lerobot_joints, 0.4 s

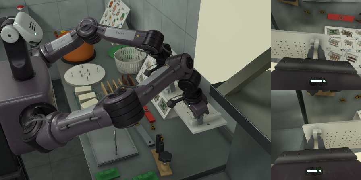R joints 122 30 -119 72 -73 19 131, 652 -236 245, 29 0 -96, 0 100 0, 13. L joints 117 -3 -115 52 -75 24 146, 654 3 245, 29 0 -96, 1 100 0, 13. Torso joints 723. Base. Camera 127 -958 1008, 28 77 -58, 93 -36 -2
{"right_j1.pos": 122.4, "right_j2.pos": 30.1, "right_j3.pos": -119.3, "right_j4.pos": 72.0, "right_j5.pos": -73.5, "right_j6.pos": 18.8, "right_j7.pos": 131.4, "right_grip.pos": 11, "left_j1.pos": 117.4, "left_j2.pos": -3.0, "left_j3.pos": -115.3, "left_j4.pos": 52.0, "left_j5.pos": -75.3, "left_j6.pos": 23.9, "left_j7.pos": 145.6, "left_grip.pos": 11, "t1.pos": 723.1, "forward.pos": 0.0, "left.pos": 0.0, "turn_left.pos": 0.0}

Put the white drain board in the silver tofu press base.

{"right_j1.pos": 126.8, "right_j2.pos": 29.0, "right_j3.pos": -118.3, "right_j4.pos": 83.1, "right_j5.pos": -73.4, "right_j6.pos": 18.9, "right_j7.pos": 142.9, "right_grip.pos": 0, "left_j1.pos": 122.7, "left_j2.pos": 11.8, "left_j3.pos": -113.0, "left_j4.pos": 73.6, "left_j5.pos": -75.0, "left_j6.pos": 20.0, "left_j7.pos": 151.1, "left_grip.pos": 0, "t1.pos": 721.8, "forward.pos": 0.0, "left.pos": 0.0, "turn_left.pos": 0.0}
